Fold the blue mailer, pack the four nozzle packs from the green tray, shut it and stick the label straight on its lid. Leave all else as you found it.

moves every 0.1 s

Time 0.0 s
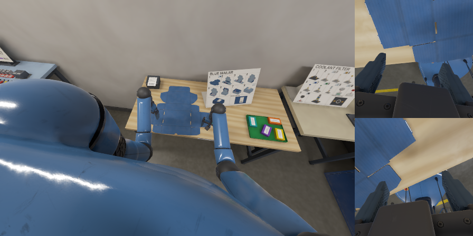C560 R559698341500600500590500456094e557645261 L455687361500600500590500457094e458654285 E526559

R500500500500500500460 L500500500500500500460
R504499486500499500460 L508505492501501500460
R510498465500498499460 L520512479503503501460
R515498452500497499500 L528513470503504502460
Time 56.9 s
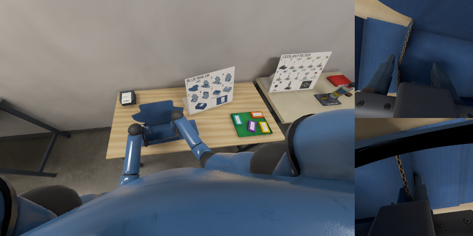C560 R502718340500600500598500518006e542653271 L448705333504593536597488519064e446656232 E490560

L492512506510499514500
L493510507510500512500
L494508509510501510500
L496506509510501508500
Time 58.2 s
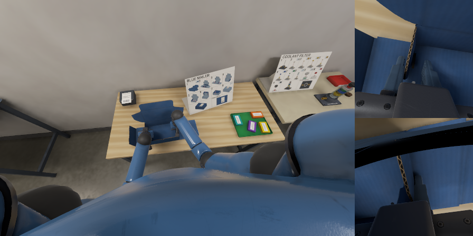C560 R501718340500600500598500518006e542653272 L444711338480578559598510519032e446655225 E490560

hold
hold
L497500501500500500468
L495500500
L495500500
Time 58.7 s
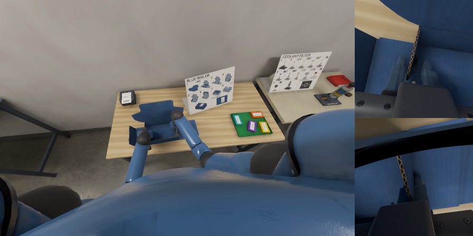C560 R501718340500600500598500518006e542653272 L442711338480578559598510519023e446655225 E490560

L496499500
hold
L499500501
hold
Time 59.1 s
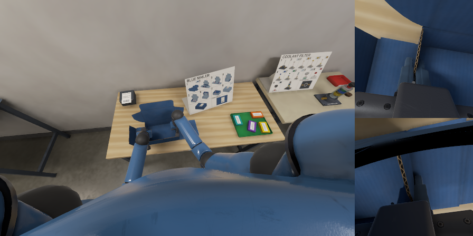C560 R501718340499600500598501518006e542653272 L442710338482578559598508519007e446655224 E490560

hold
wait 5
L499501501499500503540
L499501501499500503540
L499501501499500502540
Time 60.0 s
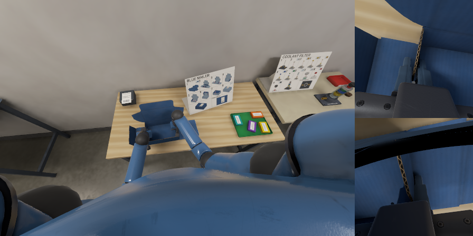C560 R501718340500600500598500518006e542653272 L441711338482579559598509519020e446655224 E490560

L499500501500500502540
L500500501500500502540
L500500501500500501527
hold
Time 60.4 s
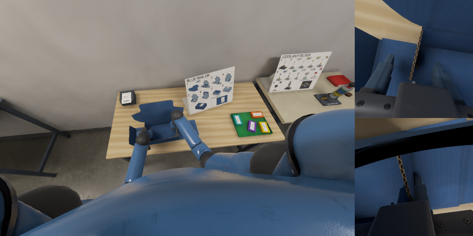C560 R501718340500600500598500518006e541653272 L441710338481578559598510519068e446655224 E490560

hold
L500491497495499498500
L501473490488499494500
L501461485484499490500
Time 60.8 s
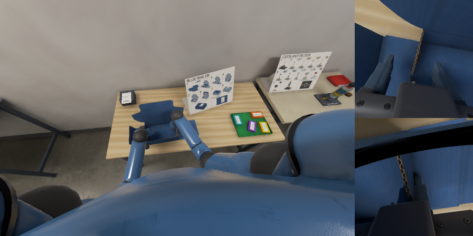C560 R501718340500600500598500518006e542653272 L442702334485585550598506519068e446655225 E490560

L499459483482499489500
L488468486484500489500
L471484491489501488500
L459496494493501487500
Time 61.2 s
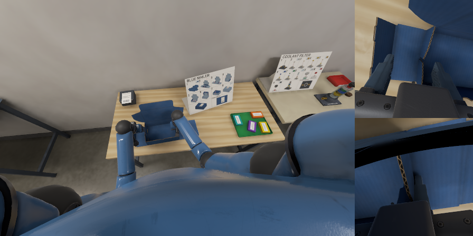C560 R501718340500600500598500518006e541653272 L435691329499594533598494518068e446656233 E490560

L455502495496500488500
L456506495498500487500
L457509494500500485500
L459511494502500484500
